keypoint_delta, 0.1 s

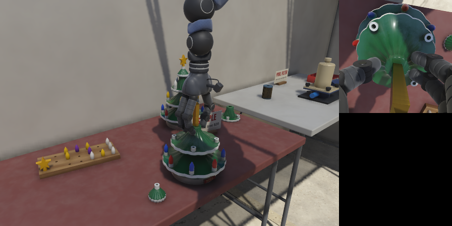R 88 349 774, -1 100 -1, -73 -1 -69, 46, tips 0 -35 177, 15 34 179, -15 34 178. Base. Camera 1268, 0 37 93, 100 0 0

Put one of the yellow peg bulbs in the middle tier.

R496473501503500503497500497t500500500i500500500m500500500 B500500500
